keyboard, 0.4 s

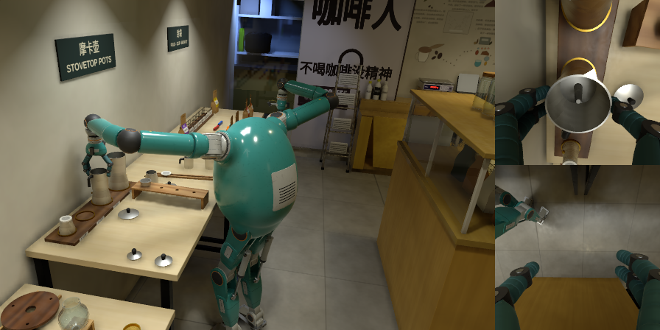R 226 626 2126, 1 100 -1, 11 0 99, 100, tips 0 -60 145, 12 58 146, -12 58 147. L -634 720 1534, 0 100 -1, 99 0 -12, 69, tips 0 45 145, 12 -41 146, -12 -41 147. Base. Camera 1734, 2 39 92, 100 -5 0

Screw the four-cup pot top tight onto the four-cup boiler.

L> r3 e24 x15
